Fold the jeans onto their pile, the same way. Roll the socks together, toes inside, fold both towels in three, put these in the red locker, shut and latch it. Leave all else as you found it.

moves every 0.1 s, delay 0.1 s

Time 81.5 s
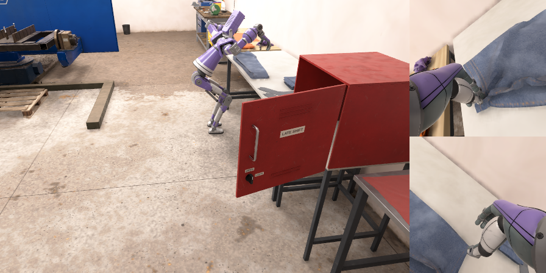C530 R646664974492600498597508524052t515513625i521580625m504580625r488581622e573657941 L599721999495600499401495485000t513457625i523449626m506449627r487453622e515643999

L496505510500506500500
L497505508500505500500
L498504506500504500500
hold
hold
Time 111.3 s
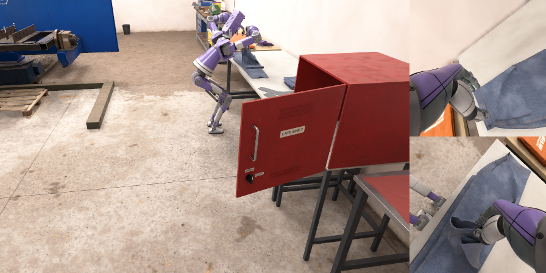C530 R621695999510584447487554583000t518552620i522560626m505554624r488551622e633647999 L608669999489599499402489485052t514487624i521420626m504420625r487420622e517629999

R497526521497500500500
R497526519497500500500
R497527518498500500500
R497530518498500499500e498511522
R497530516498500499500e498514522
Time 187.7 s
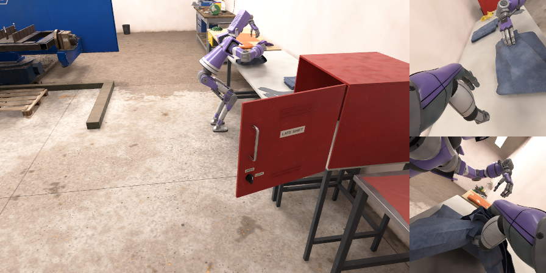C530 R639697999494589545487454588013t517537622i522565626m504564625r488561622e601677954 L644667999500600501437500577062t515492625i521415625m504414625r488414622e585662999

R506465496498501499500m500488495
R506465495498502500500
R507466493498502500500e512495504
R508467491498502500500
R509467489498503500500i498476490r500495498
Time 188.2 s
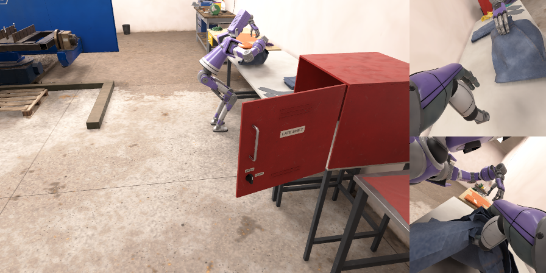C530 R642679999495591541490459590013t517536623i522565626m504564625r488560622e608676956 L644667999500600501437500577062t515492625i521415625m504414625r488414622e585662999

R511467489498503500500
R511467489498503499500
R512467489498505499500
R513467489498507500500
R515465489498508500500
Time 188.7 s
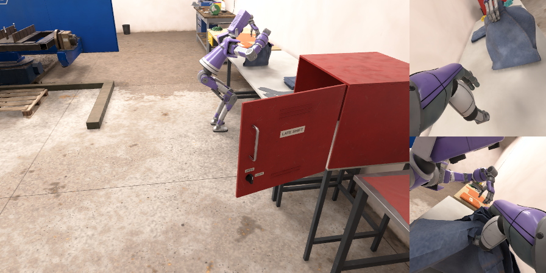C530 R648663999499593537496463593013t516536623i518565625m503563625r487560621e616673960 L644666999500600501437500577062t515492625i521415625m504414625r488414622e585662999

R516464489499509500500t504533483
R517466490499510500500
R517468491499510500500e511484510
R517473494499510500500
R516479497499510500500
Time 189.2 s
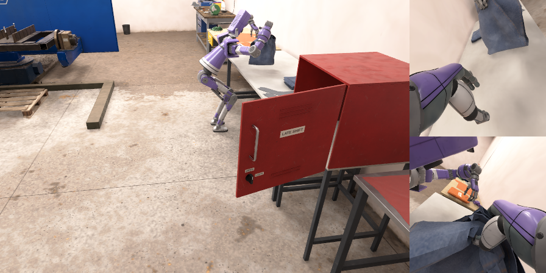C530 R658645999504594535512465593013t515536623i518564625m503563625r487560621e623665966 L644666999500600501437500578062t515492625i521415625m504414625r488414622e585662999

R516485500500511499500
R514489501501512499500
R513491502501512499500
R512492502501512498500
R512493502502512498500
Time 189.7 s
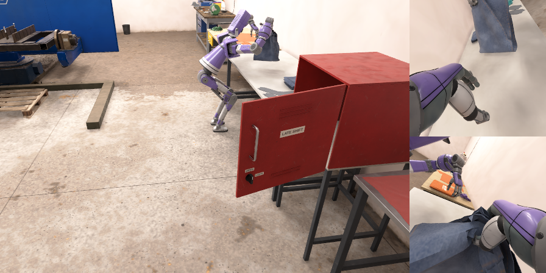C530 R666639999511594533530465589013t514536623i518564625m503563625r487560621e625662968 L644667999500600501437500577062t515492625i521415625m504414625r488414622e585662999

R512493502502512499500m501488495
R512493502502512499500
R512493503501513499500
R512494502501513499500
R511495502502512499500
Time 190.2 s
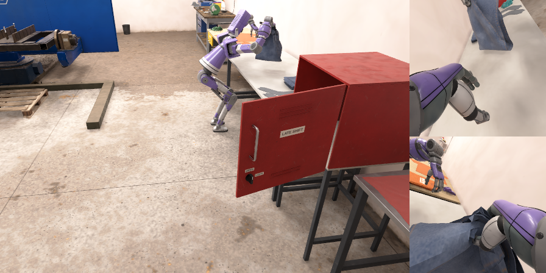C530 R673637999520593532548462579013t513536623i518564625m503563625r487560622e626660969 L644667999500600501437500577062t515492625i521415625m504414625r488414622e585662999

R511496502502512499500
R511496502501512498500e497495499
R511496502501512498500i502476491
R510497502502512499500
R510498503502512499500t507534483
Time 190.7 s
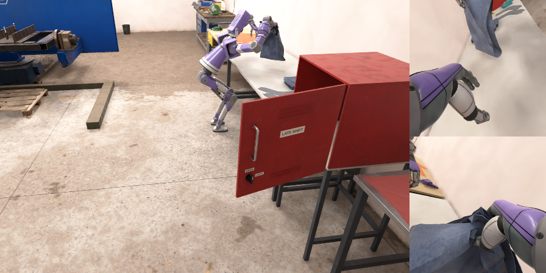C530 R680636999528592529563460566012t513536623i518564626m503563625r487561622e625658969 L644667999500600501437500577062t515492625i521415625m504414625r488414622e585662999

R510498503501512498500
R510498503501512498500i501476490
R509498504501512498500
R509498504501512498500
R509498505500512498500
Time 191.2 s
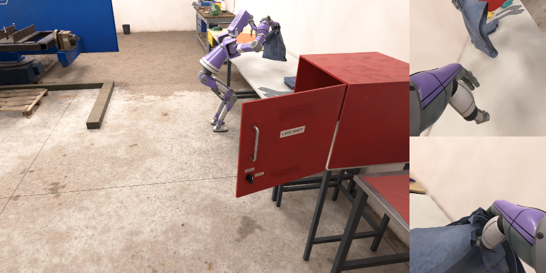C530 R686636999536590523575457550013t511536623i519563626m504563625r487561622e627656971 L644667999500600501437500577062t515492625i521415625m504414625r488414622e585662999

R509498505501512498500m501487495
R509498505501512498500
R508498505501512498500
R508498506501513499500
R508498506500513499500
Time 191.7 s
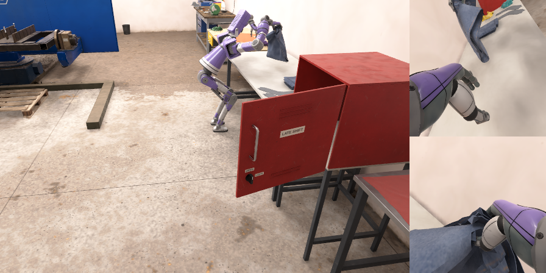C530 R691636999542589516583455532012t511535623i520562626m504563626r487562622e631654976 L644667999500600501437500577062t515492625i521415625m504414625r488414622e585662999

R507498506500512498500
R506498505501510498500
R504498504501507498500
R502498502500504499500
hold
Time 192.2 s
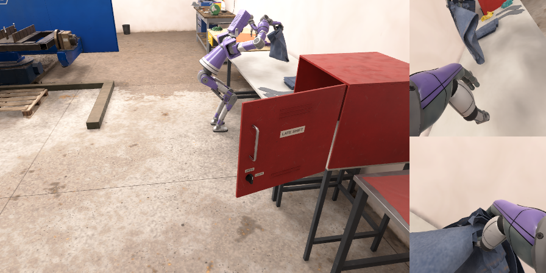C530 R695636999546588509587453517012t510535623i520562625m504563626r487562622e634651980 L644667999500600501437500578062t515492625i521415625m504414625r488414622e585662999

hold
hold
hold
hold
hold
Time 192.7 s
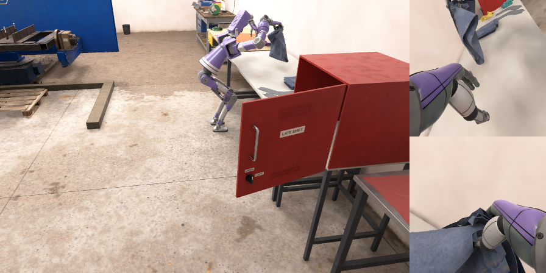C530 R695635999546588509587453517012t510535623i520562625m504563626r487562622e634651980 L644667999500600501437500578062t515492625i521415625m504414625r488414622e585662999

hold
hold
R499498500
hold
hold
